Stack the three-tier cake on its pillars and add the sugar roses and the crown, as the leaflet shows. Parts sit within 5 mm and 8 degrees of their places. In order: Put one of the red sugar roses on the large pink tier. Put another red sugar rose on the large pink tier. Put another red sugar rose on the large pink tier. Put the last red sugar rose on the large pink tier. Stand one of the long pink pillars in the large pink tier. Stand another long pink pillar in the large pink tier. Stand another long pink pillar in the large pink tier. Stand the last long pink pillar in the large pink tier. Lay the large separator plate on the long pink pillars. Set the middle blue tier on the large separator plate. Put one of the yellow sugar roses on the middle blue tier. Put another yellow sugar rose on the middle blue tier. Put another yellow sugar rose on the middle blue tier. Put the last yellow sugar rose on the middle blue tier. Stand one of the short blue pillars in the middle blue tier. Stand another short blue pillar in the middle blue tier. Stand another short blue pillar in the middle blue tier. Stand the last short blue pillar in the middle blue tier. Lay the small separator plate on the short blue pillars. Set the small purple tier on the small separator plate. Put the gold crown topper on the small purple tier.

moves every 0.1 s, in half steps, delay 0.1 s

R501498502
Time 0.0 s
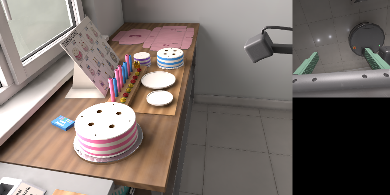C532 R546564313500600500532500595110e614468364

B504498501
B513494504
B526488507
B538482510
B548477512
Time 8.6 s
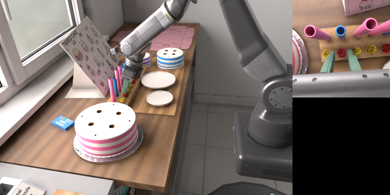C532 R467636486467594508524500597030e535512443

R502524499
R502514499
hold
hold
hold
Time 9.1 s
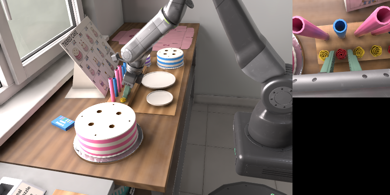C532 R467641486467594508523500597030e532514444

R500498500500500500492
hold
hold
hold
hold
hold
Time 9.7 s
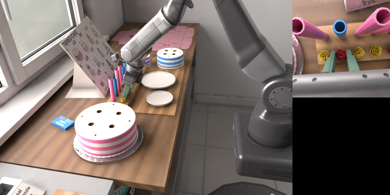C532 R467641486467594508523500597024e532514444

hold
R501498498501500502497
hold
R502498499500500500500
hold
hold
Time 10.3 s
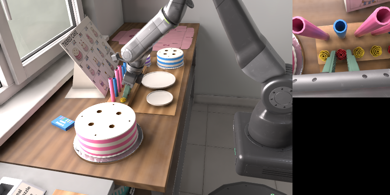C532 R467641486467594508523500597024e532514444

R501480498
R501456498
R500434494
R496424485
R485426461
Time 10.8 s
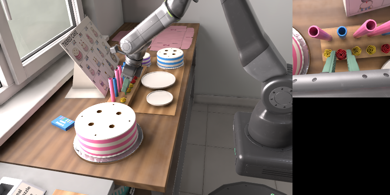C532 R466628485466594508523500597024e539508441

R473434435
R464446417
R458454412
R456460411
R455462409
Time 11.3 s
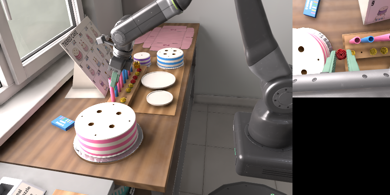C532 R457615466467594508523500597024e543504431

R451466410
R448470411
R444476414
R441484417
R441502432
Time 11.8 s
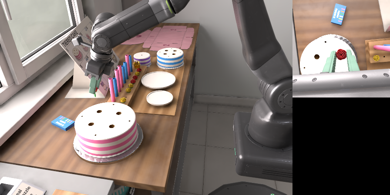C532 R443607442467594508523500597024e541505420

R448520450
R466534474
R485540492
R498526499
hold
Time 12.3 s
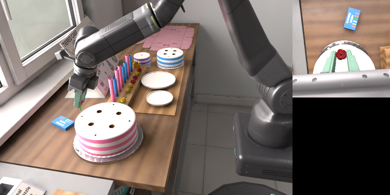C532 R433615433467594508523500597024e530512416

R502498501
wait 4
R502498501
hold
hold
hold
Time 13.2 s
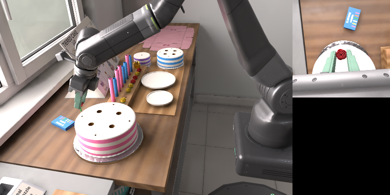C532 R433615434467594508523500597024e530512416

R501512502
R500526500
R500530500
R502524499
R502526501
R502530501
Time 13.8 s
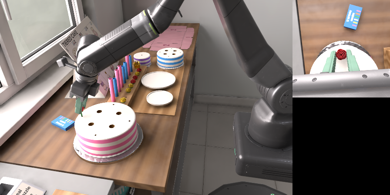C532 R433622434467594508523500597024e527514416

R502520499
hold
hold
hold
R501498502500500500506
hold
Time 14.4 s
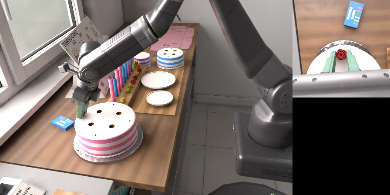C532 R433625433467594508523500597024e526515416

hold
hold
hold
hold
hold
